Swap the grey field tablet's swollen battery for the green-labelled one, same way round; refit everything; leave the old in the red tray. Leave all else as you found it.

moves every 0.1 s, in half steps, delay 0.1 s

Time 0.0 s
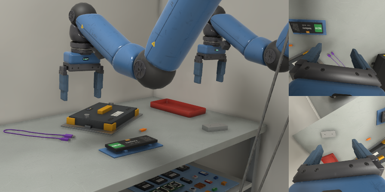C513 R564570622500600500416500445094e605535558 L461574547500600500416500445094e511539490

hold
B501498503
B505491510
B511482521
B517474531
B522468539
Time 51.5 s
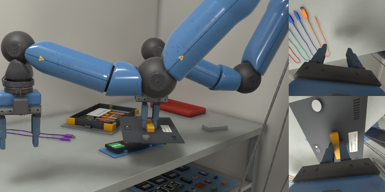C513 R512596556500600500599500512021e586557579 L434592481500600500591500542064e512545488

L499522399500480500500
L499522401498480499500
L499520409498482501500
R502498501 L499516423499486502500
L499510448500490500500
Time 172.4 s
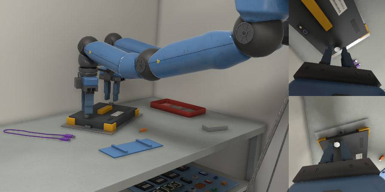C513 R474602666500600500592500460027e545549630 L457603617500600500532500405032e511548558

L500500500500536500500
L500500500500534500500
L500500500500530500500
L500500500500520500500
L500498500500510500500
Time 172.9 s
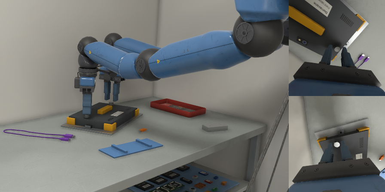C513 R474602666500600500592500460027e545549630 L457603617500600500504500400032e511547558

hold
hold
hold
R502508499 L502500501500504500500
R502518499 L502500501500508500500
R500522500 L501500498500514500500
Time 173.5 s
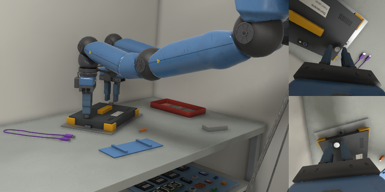C513 R474605666500600500592500460027e546550630 L457603617500600500499500400032e511547559

R500516500 L501502498500522500500
R500508500 L500502500500528500500
L500502500500530500500
L500502500500530500500
L500504500500530500500
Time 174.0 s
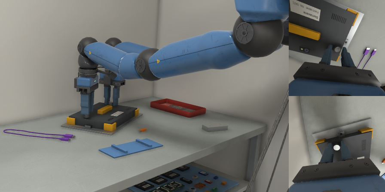C513 R474607666500600500592500460027e545550630 L457604617500600499474500404032e511547558

L500510500500526500500
L502516499500520500500
L502516499500514500500
L500510500
L500504500500502500500
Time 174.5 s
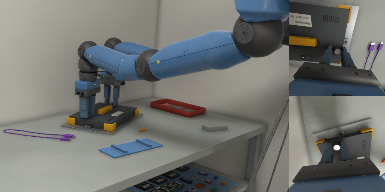C513 R474607666500600500592500460027e545550630 L457607617500600500458500409032e511548558

hold
hold
R501500498500500500486 L500498500500500500482
hold
hold
hold
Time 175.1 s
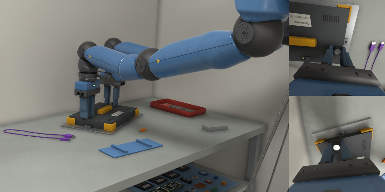C513 R474607666500600500592500460020e546550630 L457607617500600499458500409018e511547558

hold
R502498501
L502500501502500501495
R502500501
R502500501500508500500 L502502501500504500500
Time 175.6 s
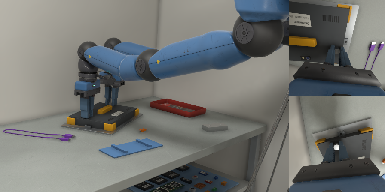C513 R474607666500600500592500460018e545550630 L457607617500600500458500409018e511548558

R502502501500542500500 L502502501500526500500
R502502501500580500500 L502502501500550500500
R502502501500600500500 L500502500500562500500
R502502501500604500500 L502502501500564500500
R502502501501602498500 L502502501500564500500
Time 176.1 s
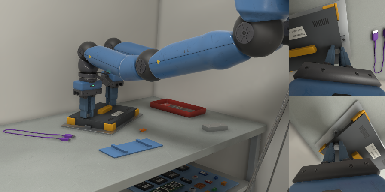C513 R474607666500600500545500411018e545550630 L457607616500600500424500435018e511548558

R502502499501602498500 L502502501500564500500
R502502499500602500500 L502502501500564500500
R502500499500602500500 L502502501500564500500
R502500499500602500500 L502502501500564500500
R502500499500602500500 L502502501500564500500
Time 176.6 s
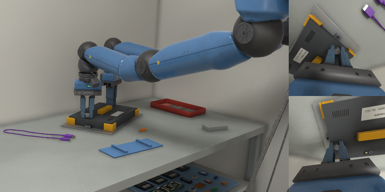C513 R474607666500600500452500412018e545550630 L456607616500600500401500490018e511548558

R502500499500602500500 L502502501500564500500
R502500499498602499500 L502502501500564500500
R502500499498602499500 L502502501500564500500
R502500499500602500500 L502502501500564500500
R502500499500602500500 L502502501500564500500
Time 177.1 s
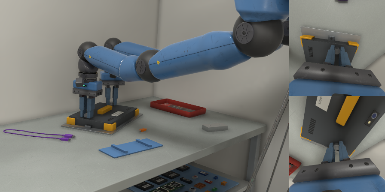C513 R474607666500600500402500480018e545550630 L456607616500600500409500542018e511548558

R502500499500602500500 L502502501500564500500
R502500499500602500500 L502502501500564500500
R502500499498600499500 L502502501500564500500
R502500499498602499500 L502502501500564500500
R501500498500602500510 L502502501500564500510
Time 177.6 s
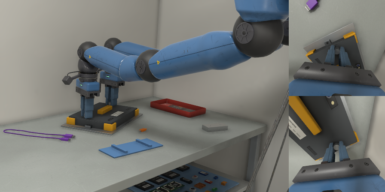C513 R474607666500600500434500575018e545550630 L456607617500600500454500589018e511548558

R501500498500602500509 L502502501500564500509
R501500498500594500500 L502502501500560500500
R502498499500560500500 L502500501500538500500
R500496500500514500500 L502498501500506500500
R500496500500458500500 L500496500500456500500
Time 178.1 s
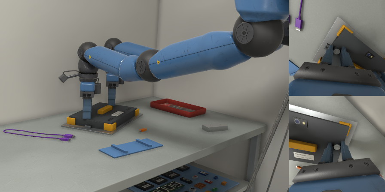C513 R474607666500600500492500600027e546550630 L457607617500600500491500600027e511548558

R500498500500412500500 L501498498500414500500
R500500500500394500500 L501500498500394500500
R500498500500392500500 L500500500500392500500
R500498500500390500500 L500500500500392500500
R502500501500390500500 L500498500500392500500
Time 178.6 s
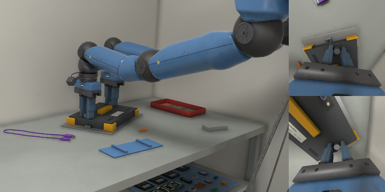C513 R474607666500600500415500553027e545550630 L457607617500600500415500553027e511548558

R502500501500392500500 L501498498500390500500
R501500498500392500500 L501498498500390500500
R501498498500392500500 L502500501500390500500
R500498500500392500500 L502500501500392500500
R500500500500390500500 L500500500500392500500
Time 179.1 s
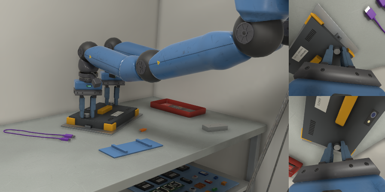C513 R474607666500600500411500455027e546550630 L457607617500600500411500454027e512548558

R500500500500390500500 L500500500500392500500
R500498500500392500500 L501498498500390500500
R500498500500392500500 L501498498500390500500
R502498501500392500500 L500500500500392500500
R502500499500390500500 L500500500500392500500
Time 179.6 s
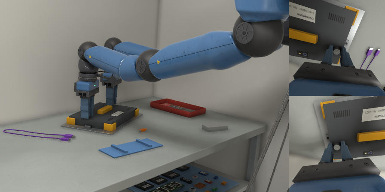C513 R474607666500600500493500400027e546550630 L457607616500600500494500400027e511548558

R500500500500390500500 L502498501500392500500
R500500500500390500500 L500498500500390500500
R500498500500392500500 L500498500500390500500
R501500498500392500500 L500500500502392501500
R500498500500392500500 L500500500502392501500
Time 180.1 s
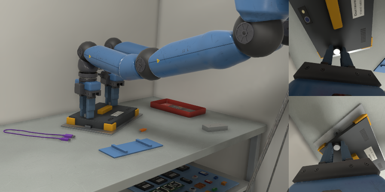C513 R474607666500600500576500435027e546550630 L457607617500600500576499435027e511547558

R500498500500390500487 L501500498500390500487
R500498500500390500500 L500498500500390500500
R502500499500400500500 L502498501500400500500
R502500499502438501500 L502500501500438500500
R502500499500478500500 L502500499500478500500
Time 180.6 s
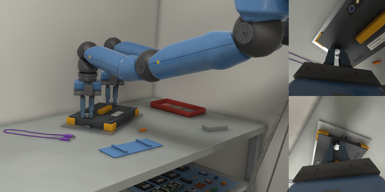C513 R474607666500600500597500524018e545549630 L456607617500600500597500525018e511548558

R502500499500496500500 L502500499500496500500
R502500499500500500495 L502500499500500500495
hold
hold
R502500499500546500500 L502500501498546499500
